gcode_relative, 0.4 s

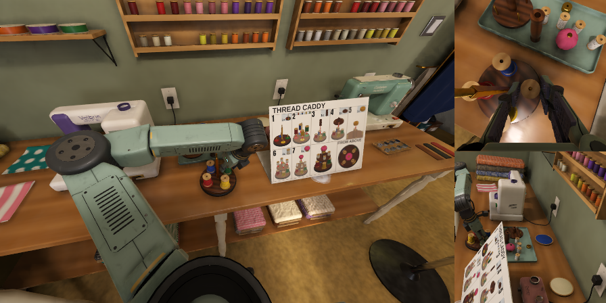R 644 -126 63, 42 16 -89, 37 -93 0, 37. Base. Camera 236 -20 537, 71 -18 -68, -25 -97 0

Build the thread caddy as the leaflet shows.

G91 G1 X0.0 Y0.0 Z13.9 A0.0 B0.0 C0.0 S40.2
